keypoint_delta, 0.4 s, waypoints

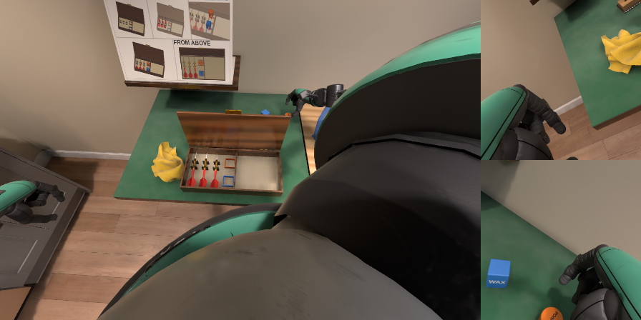R 224 555 591, -30 95 9, -18 -15 97, 38, tips 15 10 125, 15 83 125, 6 43 74, -10 40 66, -21 39 60. L -459 434 116, 0 100 0, 9 0 -100, 17, tips 15 -24 125, 15 -69 125, 6 -43 74, -10 -41 66, -22 -39 59. Base. Head -35 59. Camera 636, 0 86 50, 100 0 0

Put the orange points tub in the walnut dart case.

R508498503498499505500501497t500500500i500500500m500500500r500500500l501500500 L500500500500500505500500496t501500499i500501500m500500500r500500500l500500500 B500500500 E501500
